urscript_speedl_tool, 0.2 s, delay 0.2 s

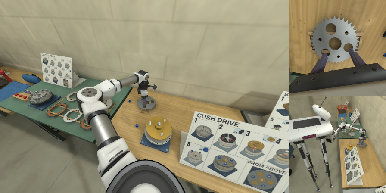R -8 560 563, 2 100 -1, 15 -1 -99, 69. Base. Camera 1467, 0 68 73, 100 0 0

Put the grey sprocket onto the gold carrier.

speedl(in_tool([0.000, 0.000, 0.000, 0.00, 0.00, 0.00]), a=5)
rq_move(95)
set_base([0.000, 0.000, 0.00])
